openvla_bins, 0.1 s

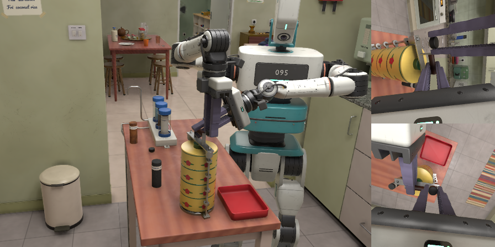R 74 21 1048, -3 93 35, 39 34 -86, 25. L 38 22 1109, -85 49 -17, -37 -80 -48, 15. Base. Camera 682, 3 -93 -36

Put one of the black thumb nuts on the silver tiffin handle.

128 132 125 128 128 128 39 128 128 128 128 128 128 20 128 128 128
